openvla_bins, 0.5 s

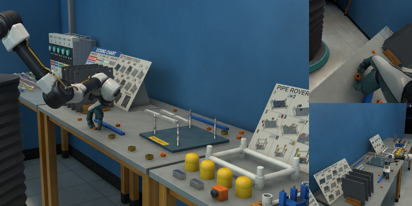R -279 111 2219, 0 97 22, -72 -15 68, 35, tips 15 22 124, 23 72 125, 6 72 125, -10 40 66, -22 39 60. Base. Camera 615, 0 -98 -22

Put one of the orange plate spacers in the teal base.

127 125 127 128 128 128 48 128 135 128 128 120 128 128 119 128 128 128 128 128 128 128 128 128 128
